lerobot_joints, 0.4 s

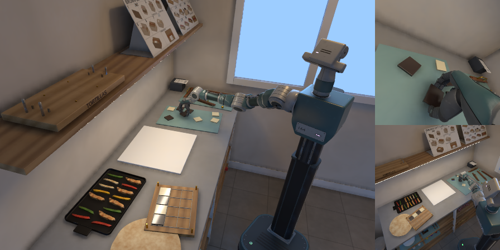R joints -32 52 76 41 32 -50 19, -1 -871 34, 1 0 -100, -10 -99 0, 47, tips 15 16 124, 24 78 125, 6 79 125, -10 40 61, -21 40 55. Torso joints 796. Base. Camera 1265 270 1009, -64 -56 -53, -67 74 3
{"j1.pos": -32.4, "j2.pos": 51.6, "j3.pos": 75.6, "j4.pos": 40.9, "j5.pos": 32.2, "j6.pos": -50.5, "j7.pos": 19.2, "grip.pos": 49, "thumb_x.pos": 15.3, "thumb_y.pos": 16.1, "thumb_z.pos": 124.2, "index_x.pos": 23.9, "index_y.pos": 78.5, "index_z.pos": 125.1, "middle_x.pos": 6.4, "middle_y.pos": 78.5, "middle_z.pos": 125.0, "ring_x.pos": -10.0, "ring_y.pos": 39.9, "ring_z.pos": 60.8, "little_x.pos": -20.7, "little_y.pos": 39.5, "little_z.pos": 55.0, "t1.pos": 795.8, "forward.pos": 0.0, "left.pos": 0.0, "turn_left.pos": 0.0}

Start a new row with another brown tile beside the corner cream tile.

{"j1.pos": -37.3, "j2.pos": 45.3, "j3.pos": 75.9, "j4.pos": 64.0, "j5.pos": 31.0, "j6.pos": -62.2, "j7.pos": 27.4, "grip.pos": 34, "thumb_x.pos": 16.1, "thumb_y.pos": 28.9, "thumb_z.pos": 122.3, "index_x.pos": 23.5, "index_y.pos": 71.8, "index_z.pos": 124.2, "middle_x.pos": 6.3, "middle_y.pos": 71.8, "middle_z.pos": 123.8, "ring_x.pos": -10.0, "ring_y.pos": 40.9, "ring_z.pos": 57.8, "little_x.pos": -20.7, "little_y.pos": 39.5, "little_z.pos": 53.0, "t1.pos": 795.1, "forward.pos": 0.0, "left.pos": 0.0, "turn_left.pos": 0.0}
